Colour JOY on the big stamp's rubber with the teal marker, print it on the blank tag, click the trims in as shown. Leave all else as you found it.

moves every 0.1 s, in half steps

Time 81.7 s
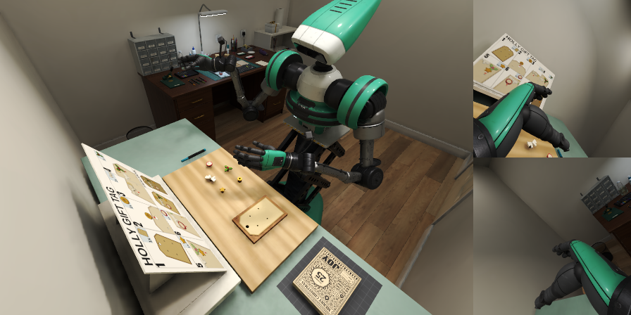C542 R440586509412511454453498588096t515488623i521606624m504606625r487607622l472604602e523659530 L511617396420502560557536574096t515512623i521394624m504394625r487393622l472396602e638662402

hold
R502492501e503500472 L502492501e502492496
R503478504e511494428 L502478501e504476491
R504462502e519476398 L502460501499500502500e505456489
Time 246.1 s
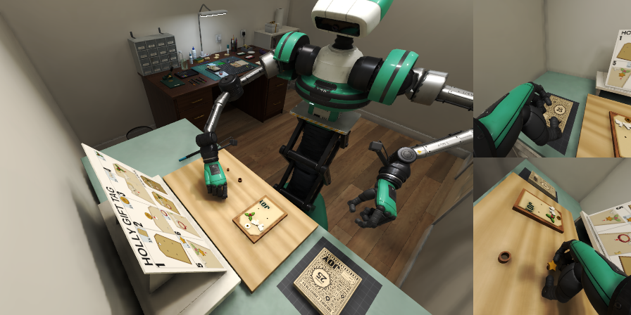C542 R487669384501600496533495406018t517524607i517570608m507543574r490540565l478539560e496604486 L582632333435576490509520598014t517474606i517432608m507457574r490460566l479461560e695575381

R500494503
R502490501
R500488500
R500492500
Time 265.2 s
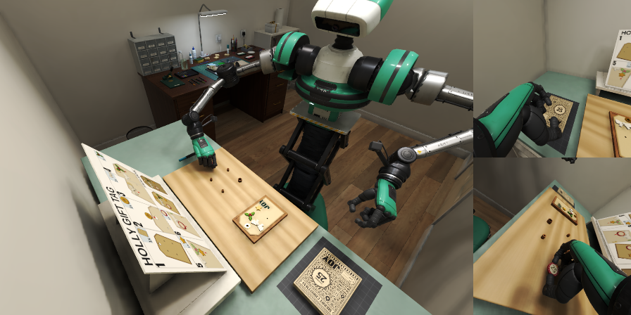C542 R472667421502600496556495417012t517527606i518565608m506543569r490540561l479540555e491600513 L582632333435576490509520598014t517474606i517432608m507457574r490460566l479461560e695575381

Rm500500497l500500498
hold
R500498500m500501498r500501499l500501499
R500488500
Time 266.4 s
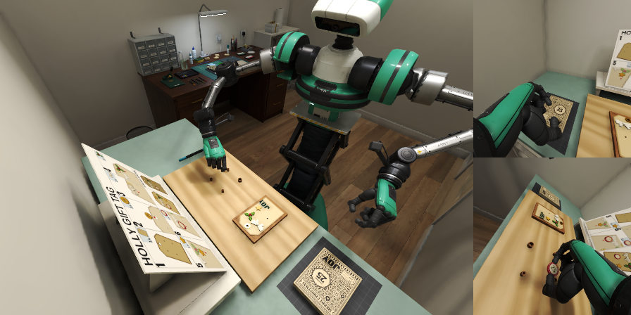C542 R485656405502600496539495408013t517527607i518565608m506544565r490541558l478541552e490597509 L582632333435576490509520598014t517474606i517432608m507457574r490460566l479461560e695575381

R578498406500534500500
R581500406499534502500
R581500406497534500500
R579500405497534500500
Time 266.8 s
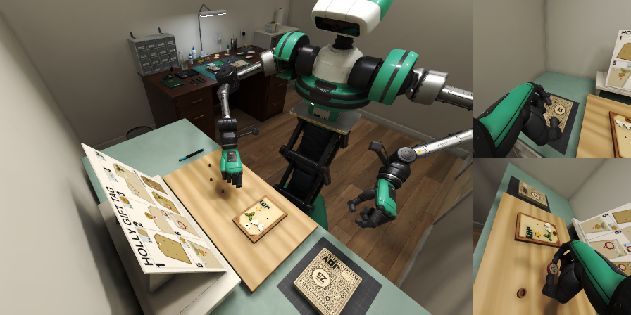C542 R502655385501600495515495401013t517527607i518565608m506544565r490541558l478541552e492599494 L582632333435576490509520598014t517474606i517432608m507457574r490460566l479461560e695575381

R578500406500534500500
R578500406500534500500e540512402
R578500406499534502500e549510401
R572500414499532502500e556508404
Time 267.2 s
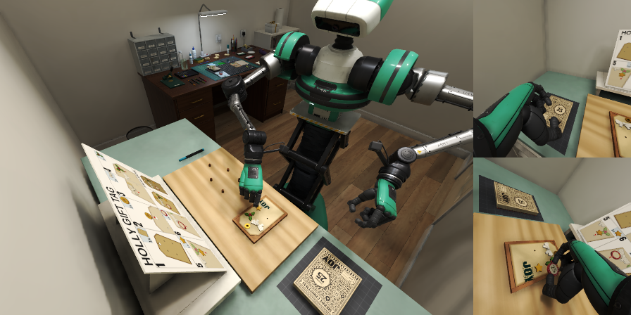C542 R521655362500600495488495401013t517527607i518565608m506544565r490541558l478541552e500602474 L582632333435576490509520598014t517474606i517432608m507457574r490460566l479461560e695575381

R563502425499528502500
R544506448499520502500
R525512472500512500500
R509510489
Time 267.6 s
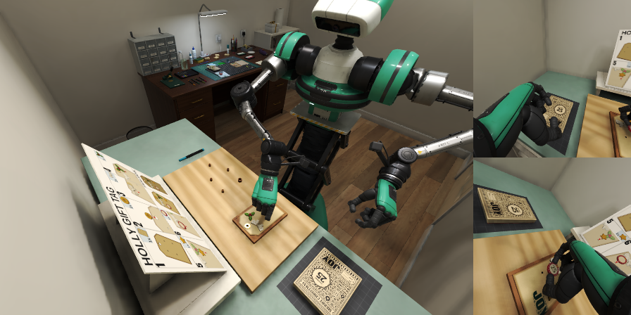C542 R529657352500600495476495403013t517527607i518565608m506544565r490541558l478541552e510603461 L582632333435576490509520598014t517474606i517432608m507457574r490460566l479461560e695575381

hold
hold
hold
hold
R500512500499504502500
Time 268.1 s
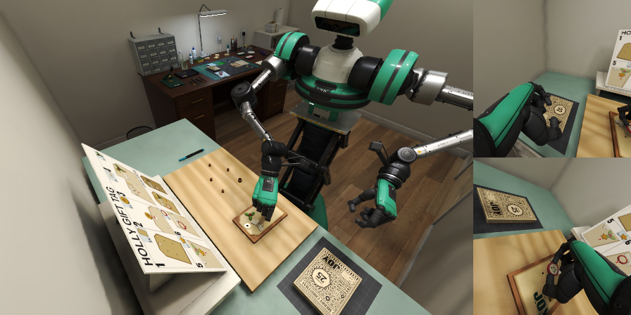C542 R529657352499600495476495403013t517527607i518565608m506544565r490541558l478541552e510603460 L582632333435576490509520598014t517474606i517432608m507457574r490460566l479461560e695575381

R498524499500506503500
R500530500502506501500
R500528500500506500500
R500524500
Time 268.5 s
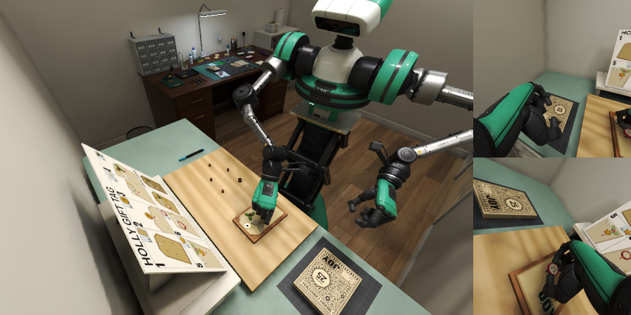C542 R529663352498600495472495404013t517527607i518565608m506544565r490541558l478541552e512606459 L582632333435576490509520598014t517474606i517432608m507457574r490460566l479461560e695575381

R500516500
R500508500
hold
hold
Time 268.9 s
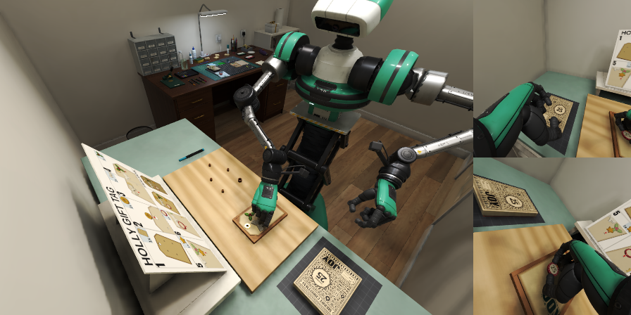C542 R529665352498600495471495404013t517527607i518565608m506544565r490541558l478541552e513607459 L582632333435576490509520598014t517474606i517432608m507457574r490460566l479461560e695575381

hold
R499500502
R499502502500502500500
hold
R500504500
R500500500
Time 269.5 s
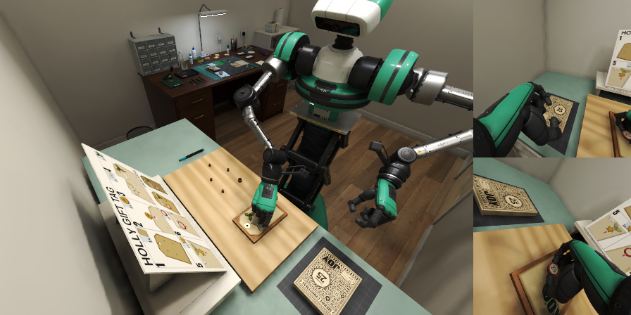C542 R529665352498600495470495405012t517527606i518565608m506544565r490541558l478541552e513607459 L582632333435576490509520598014t517474606i517432608m507457574r490460566l479461560e695575381

hold
hold
hold
hold
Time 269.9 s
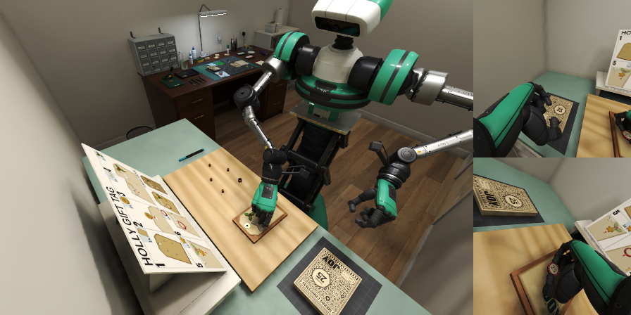C542 R529665352498600495470495405012t517527606i518565608m506544565r490541558l478541552e513607459 L582632333435576490509520598014t517474606i517432608m507457574r490460566l479461560e695575381

hold
hold
R499502502
R499504502
R500506500
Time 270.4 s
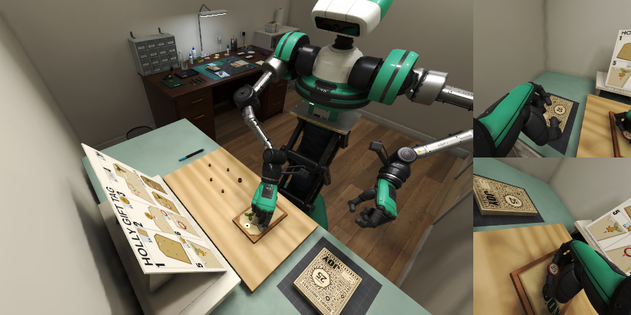C542 R529666352498600495470495405012t517528606i518565608m506544565r490541558l478541552e513607460 L582632333435576490509520598014t517474606i517432608m507457574r490460566l479461560e695575381

R500498500
hold
hold
hold
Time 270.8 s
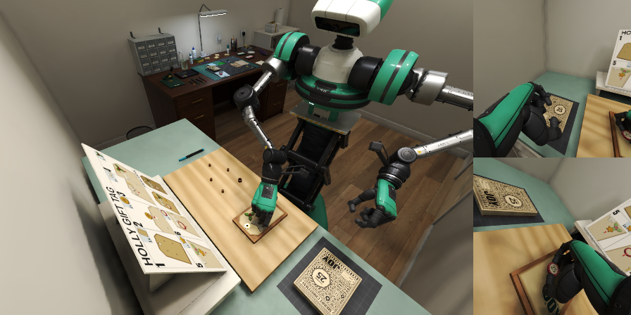C542 R529665352498600495470495405012t517527606i518565608m506544565r490541558l478541552e513607460 L582632333435576490509520598014t517474606i517432608m507457574r490460566l479461560e695575381

R500500500
hold
Rt500503498m500500499r500501499
hold
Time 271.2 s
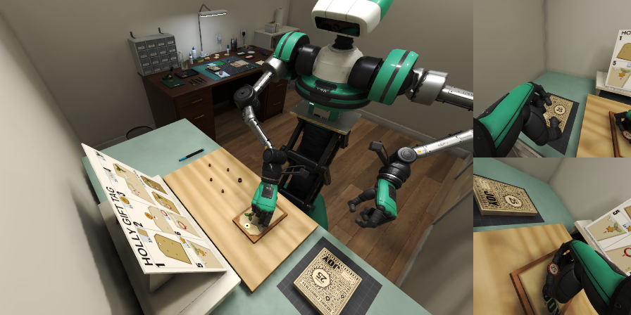C542 R529665352498600495470495405012t517528606i518565608m506544564r490542557l478541552e513607459 L582632333435576490509520598014t517474606i517432608m507457574r490460566l479461560e695575381

R501500498m500501499r500501499l500500499
Rm500501499r500501499
R502500501
R500500503
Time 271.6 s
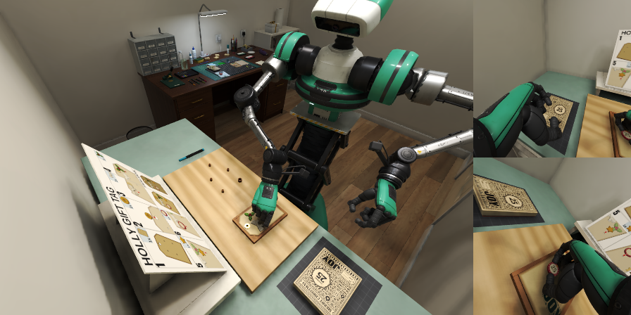C542 R529666352498600495470495405013t518528606i518565608m506545563r490543556l478541551e513607459 L582632333435576490509520598014t517474606i517432608m507457574r490460566l479461560e695575381

R499502504
R497500503
R496500502
R496502499
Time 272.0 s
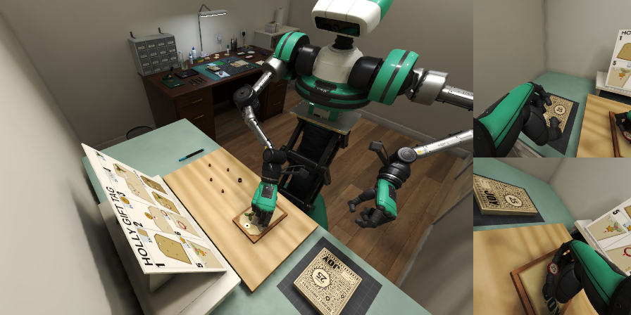C542 R528666353498600495470495405013t518528606i518566608m506545563r490543556l478541551e513607460 L582632333435576490509520598014t517474606i517432608m507457574r490460566l479461560e695575381

R495502496
R499500494
R501500496
R503500497
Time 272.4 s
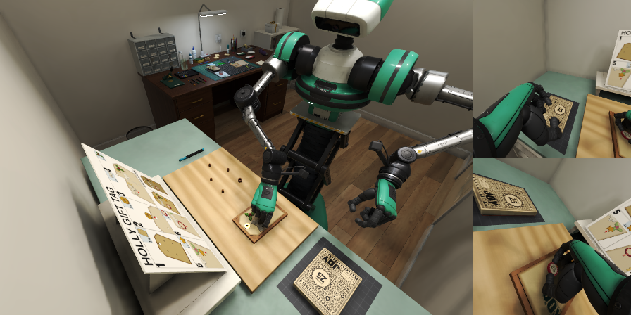C542 R528666352498600495470495405013t518528606i518565608m506545563r490543556l478541551e513607459 L582632333435576490509520598014t517474606i517432608m507457574r490460566l479461560e695575381

R504500498
R504500501
R502500504
R499500504
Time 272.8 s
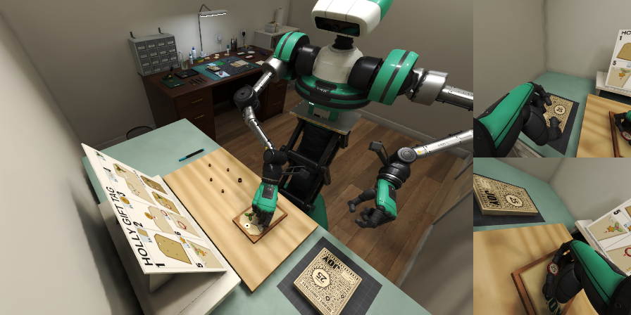C542 R529666352498600495470495405013t518528606i518566608m506545563r490543556l478541551e513608460 L582632333435576490509520598014t517474606i517432608m507457574r490460566l479461560e695575381

R496500505
R496500502
R497500497
R500502497
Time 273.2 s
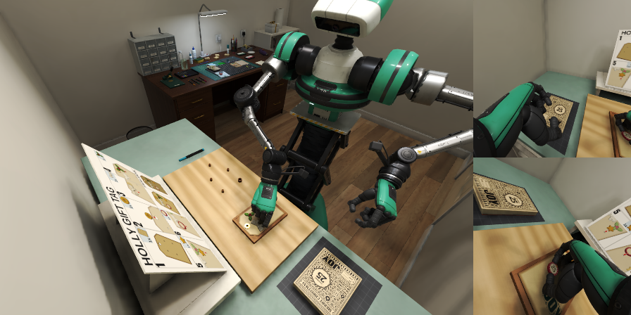C542 R528666352498600495470495405013t518528606i518566608m506545563r490543556l478541551e513608460 L582632333435576490509520598014t517474606i517432608m507457574r490460566l479461560e695575381

Rt499502500i501494498m500500499l500501500
hold
hold
hold
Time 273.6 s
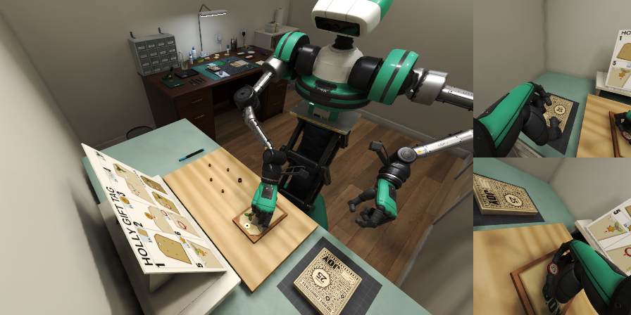C542 R529666352498600495470495405013t517528606i518565608m506545562r490543556l478542551e513608460 L582632333435576490509520598014t517474606i517432608m507457574r490460566l479461560e695575381

R500504500
R500508500
R500500500
hold
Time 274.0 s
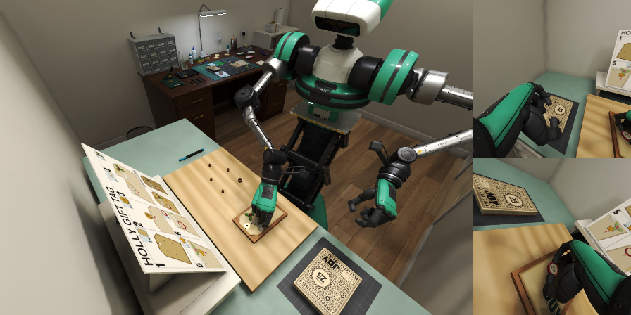C542 R529666352498600495470495405013t517528607i518565608m506545562r490543556l478542551e513608459 L582632333435576490509520598014t517474606i517432608m507457574r490460566l479461560e695575381

hold
hold
hold
hold
Rt500502499i500495498
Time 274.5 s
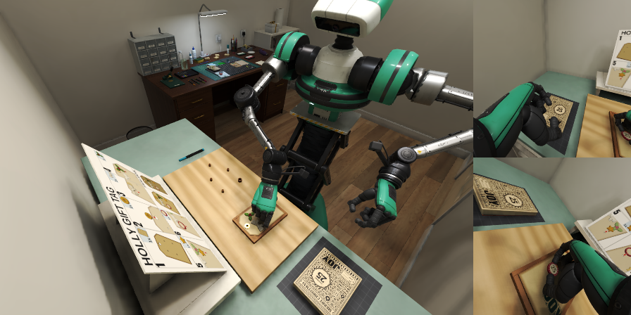C542 R529666352498600495470495405013t517528607i518565608m506545562r490543556l478542551e513608459 L582632333435576490509520598014t517474606i517432608m507457574r490460566l479461560e695575381

Rt500501499i500498499
Rt500499500i500501500
hold
Rt499497500i500501500
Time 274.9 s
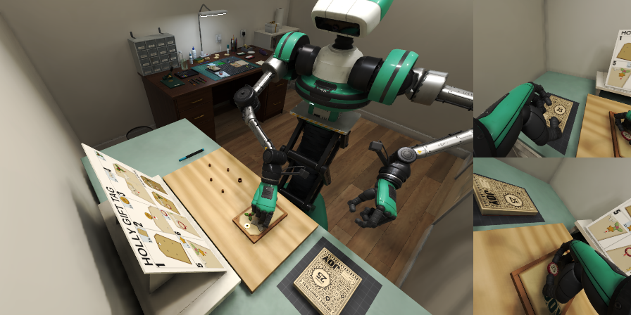C542 R529666352498600495470495405014t517527606i518567608m506545562r490543556l478542551e513608459 L582632333435576490509520598014t517474606i517432608m507457574r490460566l479461560e695575381

Ri500502500
Rt500495501i500505500m500500501r500500501l500500501
Rt500495501m500499505r500499502l501498503
Ri499502499m500498507r500498506l501497504
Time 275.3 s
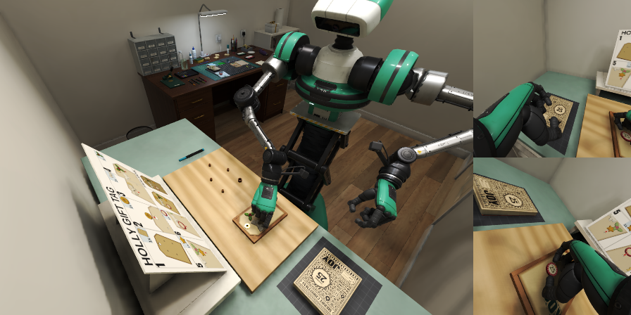C542 R529666352498600495470495405020t516523606i518571608m506545564r490542557l478541552e513608459 L582632333435576490509520598014t517474606i517432608m507457574r490460566l479461560e695575381

Rt500496500m500498508r500499504l500499504
R499500502m500500506l500500503
R499492502m500500504r500500502l500500503
R499482502498498499500
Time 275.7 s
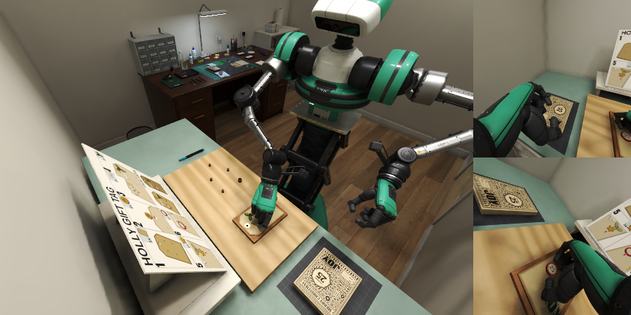C542 R529666352498600495470495405023t517520606i517571607m506543573r490541562l478540557e513608460 L582632333435576490509520598014t517474606i517432608m507457574r490460566l479461560e695575381

R497482500t500502500m500500501r500500502
Rt500503500m500500501r500500502l501500501
Rr500500502
Rl501500501
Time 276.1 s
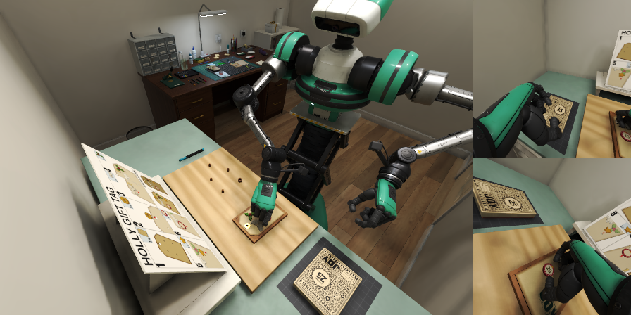C542 R528664352499600495471495404020t517522606i517571607m506543574r490541565l479540559e512607460 L582632333435576490509520598014t517474606i517432608m507457574r490460566l479461560e695575381

Rr500499501
Rr500499501
Rt500502500i500498500
Rt501505500i501495500
hold
Ri501495500
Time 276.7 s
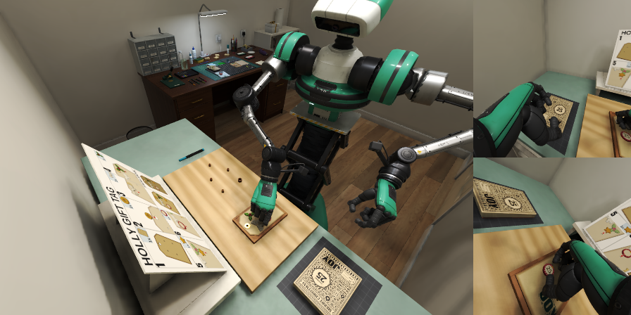C542 R528664352499600495471494404014t517526606i518567607m506543574r490540566l479540559e512607460 L582632333435576490509520598014t517474606i517432608m507457574r490460566l479461560e695575381

Rt500502500i500495500
hold
Rt500502500i500495500
Rt500503500i500495500
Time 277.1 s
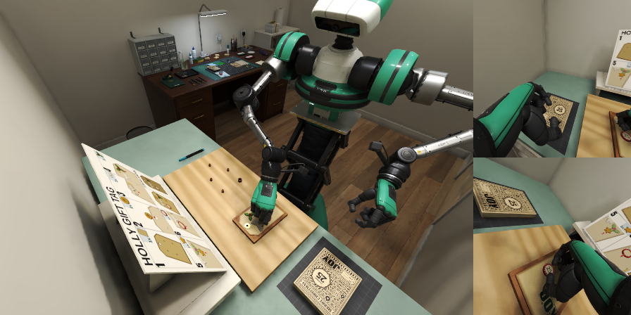C542 R528664352499600495471494404009t517529606i518562608m506543574r490540566l479540559e512607460 L582632333435576490509520598014t517474606i517432608m507457574r490460566l479461560e695575381

Rt500503500i500495500
Rt500504500i500495500
Rt500504500i500495500
Rt500504500i500495500
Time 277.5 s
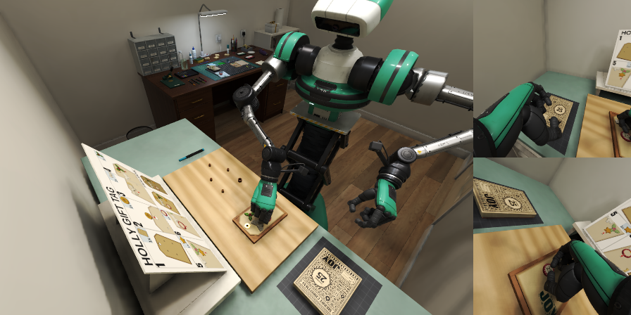C542 R528664352499600495471494404001t517533606i519556608m506543574r490540566l479540559e512607460 L582632333435576490509520598014t517474606i517432608m507457574r490460566l479461560e695575381

Rt500503500i500495500
Rt500503500i500497500
Rt500503500
Rt500504500
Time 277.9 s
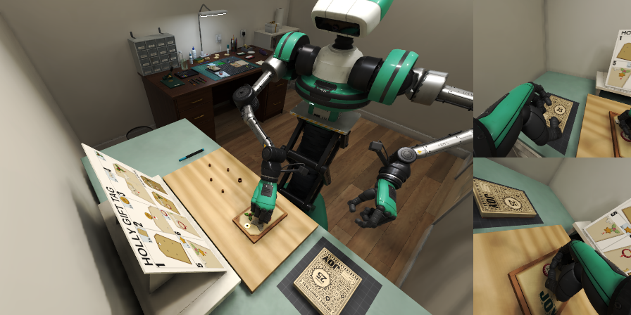C542 R528664352499600495471494404000t517537607i519552608m506543574r490540566l479540559e512607460 L582632333435576490509520598014t517474606i517432608m507457574r490460566l479461560e695575381

Rt500504500
R500506500t500505500
R500512500t500501499i500498499
R502516501t501502498i501496498m500500498r500500498l500500499
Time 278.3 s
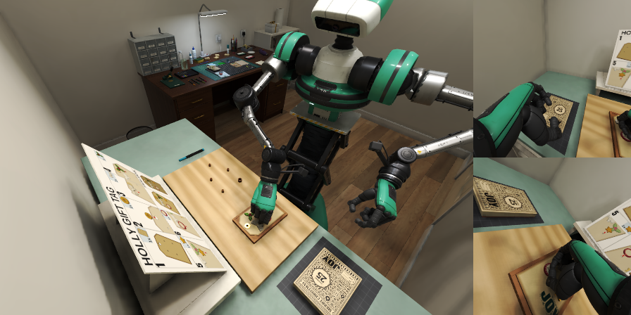C542 R528665352499600494471494404000t517540607i519552608m506543574r490540566l479540559e513607460 L582632333435576490509520598014t517474606i517432608m507457574r490460566l479461560e695575381

R500518500t501503498m500500497r500500497l500500498
R499524502502500501500t501507496i501493496m500500497r500500497l500500497
R500530503t502509495i502491495m500500497r500500497
R499534502m500500497r500500497l501501498
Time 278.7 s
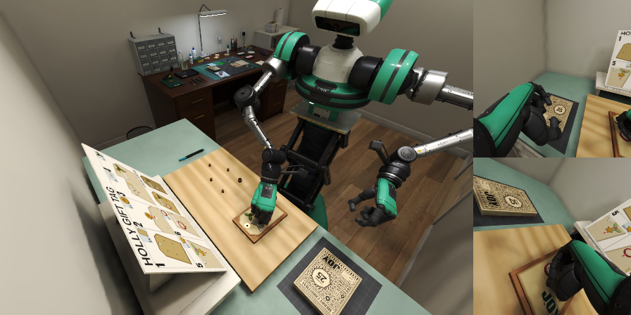C542 R528666352498600493471493404000t517540605i520550606m507543570r490540562l478540556e513608460 L583631333435575490509520598014t517474606i517432608m507457574r490460566l479461560e695575381

R499536502m500500497r500500497l501501498
R500536503m500500497r500500497l501501498
R500536503
Rm500500497r500501497l500500498
hold
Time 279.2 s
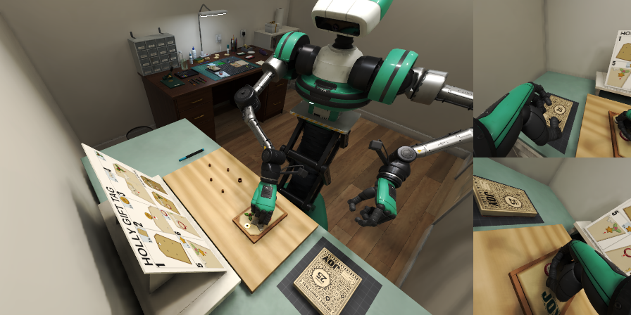C542 R528666352498600493471493404000t517539604i520550605m507543566r490540559l479541553e513608460 L583631333435575490509520598014t517474606i517432608m507457574r490460566l479461560e695575381

R500534503t502509497m500500498
R500520503t501504500i500499500m500500501r500500501
R500502503t500492502i498512502m500500505r500499504l501499504
R498472506503502500500t500482502i497522502m499500509r500499507l500499503
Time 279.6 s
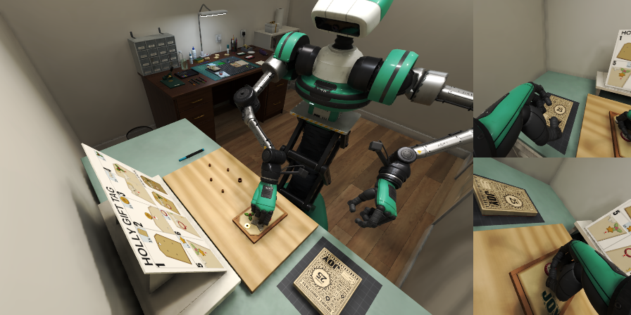C542 R528666352498600495471494404000t517539604i519553606m507543567r490540559l479540554e513608460 L583632333435576490509520598014t517474606i517432608m507457574r490460566l479461560e695575381

R494442511498504499500t499479503i497523502e476478511
R479430539490512497500i498513500r500500504l500499503
R459438570483520496500t500495500
R445454591479528494500r500500502
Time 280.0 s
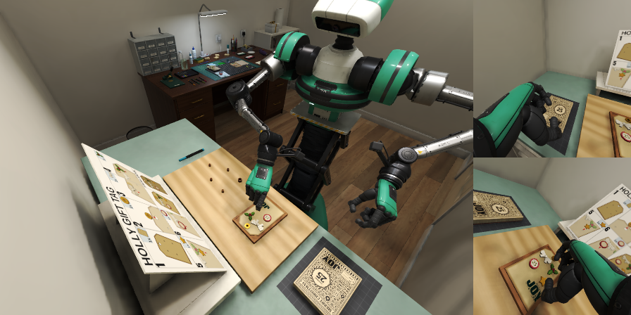C542 R523652362499599486461487409025t517519607i516575607m506543574r490540565l479539558e504606469 L583632333435575490509520598014t517474606i517432608m507457574r490460566l479461560e695575381

R440462598476530491500l500500502
R439468602476532491500e456506621
R439468602475532493500e465496623
R439466602475532493500e475492624
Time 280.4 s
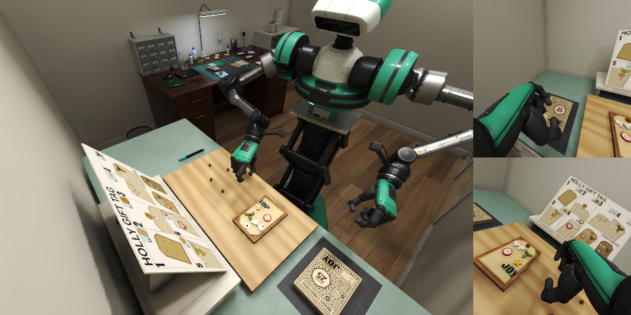C542 R510644383499595468440474424025t517519606i516575607m506543574r490540566l478539560e495607494 L582632333435576490509520598014t517474606i517432608m507457574r490460566l479461560e695575381

R440466603475532493500e484486623
R440468603476532491500
R439468602475532490500
R439468602473532492500
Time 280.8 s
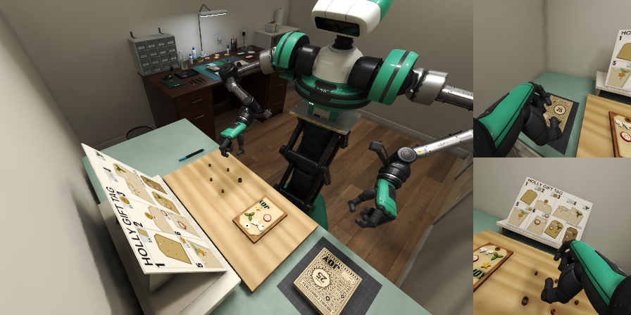C542 R497637404495587451423466447025t517519606i516575607m506543574r490540566l478539560e494603520 L582632333435576490509520598014t517474606i517432608m507457574r490460566l479461560e695575381

R441468602475530493500
R446470593478528492500
R453474581479526494500
R465482559485520496500
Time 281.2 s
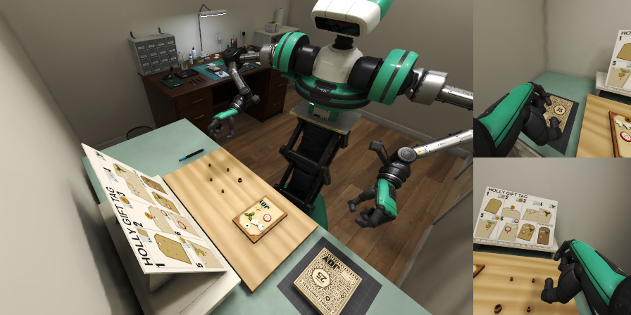C542 R487631421489579440413463467025t517519606i516575607m506543574r490540566l478539560e497590540 L582632333435576490509520598014t517474606i517432608m507457574r490460566l479461560e695575381

R477488538491512498500
R486494517496506499500
hold
hold
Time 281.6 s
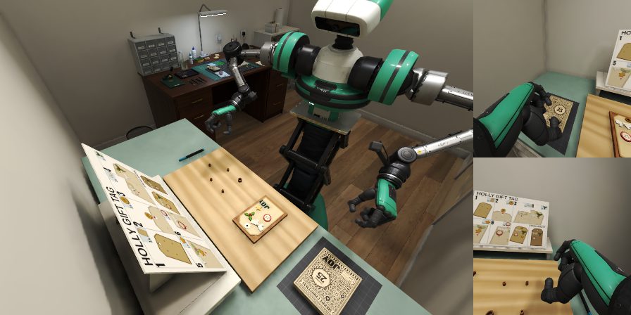C542 R483629425486577438411462474025t517519606i516575607m506543574r490540566l478539560e498584545 L582632333435576490509520598014t517474606i517432608m507457574r490460566l479461560e695575381

hold
hold
hold
hold
